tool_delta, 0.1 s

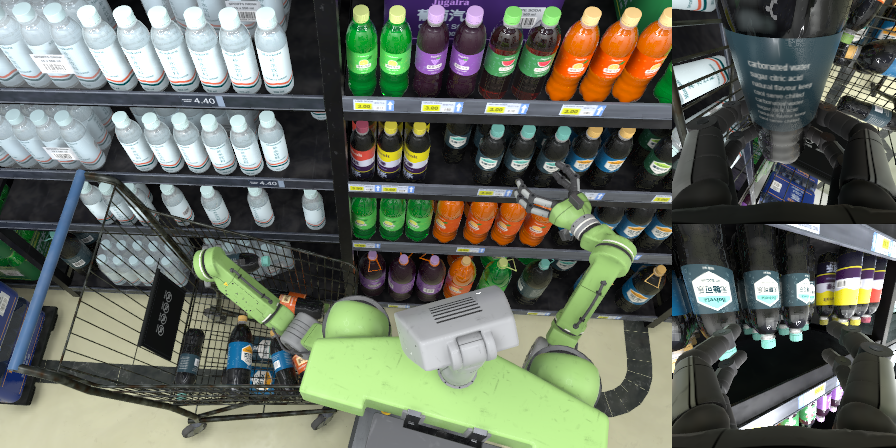R 423 1209 743, -43 17 89, -90 -3 -43, 96, tips 18 -56 147, 18 56 147, -18 55 147, -18 -56 147. L -454 1591 704, -23 90 36, 6 39 -92, 52, tips 18 32 146, 18 -36 146, -18 -38 146, -18 34 146. Base. Camera 2432, -5 88 47, 100 5 0

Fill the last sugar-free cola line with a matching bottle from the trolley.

R471517475475491498505t500498500i500503500m500503500r500497500 L546500455508514491485t500466486i500551477m500552477r500451477 B500500500
